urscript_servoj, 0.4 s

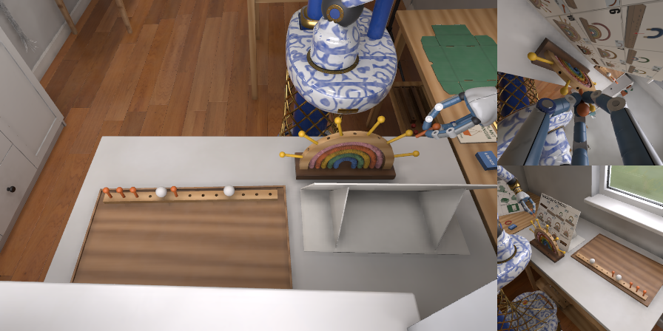R joints -61 40 -17 95 -19 80 128, 388 196 227, -1 -71 -71, 27 -68 68, 2, tips 0 -7 146, 10 6 146, -8 4 147. Torso joints 566. Base. Camera 945 -197 836, -59 -6 -81, -4 100 -4
servoj([-1.0582, 0.7046, -0.2965, 1.6567, -0.3356, 1.4049, 2.2310])
rq_move(251)
set_thumb([0.000, -0.007, 0.146])
set_index([0.010, 0.006, 0.146])
set_middle([-0.008, 0.004, 0.147])
set_torso([0.566])
set_base([0.000, 0.000, 0.0000])

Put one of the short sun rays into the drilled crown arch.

servoj([-1.1271, 0.9421, -0.2298, 1.5129, -0.3460, 1.5105, 2.1947])
rq_move(255)
set_thumb([0.000, 0.000, 0.143])
set_index([0.000, 0.000, 0.141])
set_middle([0.004, -0.001, 0.140])
set_base([0.000, 0.000, 0.0001])
